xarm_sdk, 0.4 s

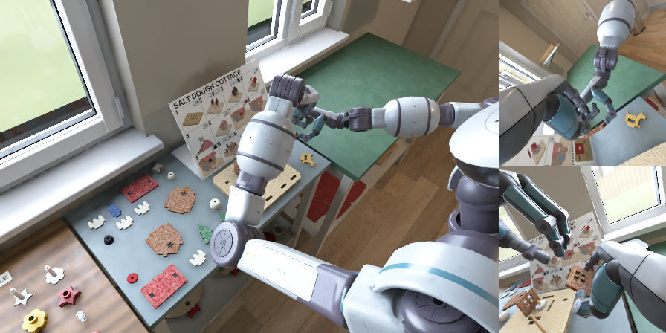R 700 -271 102, 27 82 -51, 96 -18 22, 35, tips 24 28 135, 21 110 155, 9 56 79. L 677 -248 206, 25 -17 -95, 1 99 -17, 22, tips 22 -37 153, 30 -79 155, 6 -79 155. Base. Camera 226 533 926, 42 -50 -75, -72 -69 6
right.set_servo_cartesian([699.7, -271.2, 101.7, 156.1, -56.3, 99.6])
right.set_gripper_position(249)
right.move_thumb(24.1, 27.5, 135.3)
right.move_index(21.4, 109.6, 154.9)
right.move_middle(9.0, 56.0, 78.7)
left.set_servo_cartesian([677.3, -247.5, 206.4, -169.9, 14.3, -177.8])
left.set_gripper_position(156)
left.move_thumb(21.6, -36.9, 153.2)
left.move_index(29.6, -79.1, 154.5)
left.move_middle(5.9, -79.3, 154.7)
base.move(0.0, 0.0, 0.0)

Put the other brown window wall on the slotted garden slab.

right.set_servo_cartesian([694.5, -266.1, 121.5, 132.3, -69.4, 126.4])
right.set_gripper_position(139)
right.move_thumb(23.4, 30.1, 133.8)
right.move_index(22.3, 97.9, 155.3)
right.move_middle(9.0, 56.1, 78.6)
left.set_servo_cartesian([679.4, -248.5, 197.4, -169.5, 14.6, -177.6])
left.move_thumb(21.8, -36.2, 153.3)
left.move_middle(5.0, -78.7, 154.3)
base.move(0.2, -0.1, 0.0)
